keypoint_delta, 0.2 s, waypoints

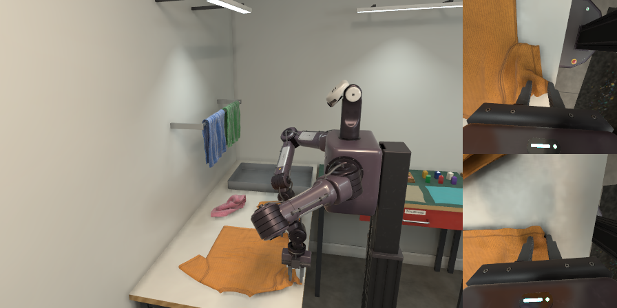R 237 897 1457, 0 100 0, 96 0 -27, 26. L 226 895 1127, 0 100 -1, 97 0 -26, 32. Base. Camera 1713, -1 31 95, 100 4 0

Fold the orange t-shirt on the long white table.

R500502500495500501504500499 L499501500500501500500501500 B500500500
